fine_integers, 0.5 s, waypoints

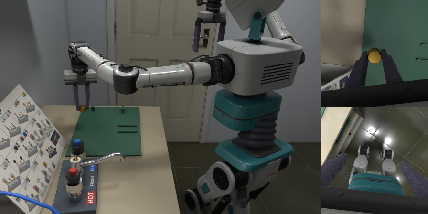R 302 40 361, 0 0 -100, 0 -100 0, 128. L 409 621 119, 1 1 -100, -16 -99 -1, 31. Base. Camera -692 910 685, 76 -48 -45, -51 -86 6
30218,4016,36138,-31400,1,31,12800,40861,62111,11926,-31208,2557,-83,3094,0,0,0

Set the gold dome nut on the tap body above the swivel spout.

30200,4004,36152,-31401,3,2,12800,24207,68222,15775,-31374,-1976,32,2592,2,-1,-1
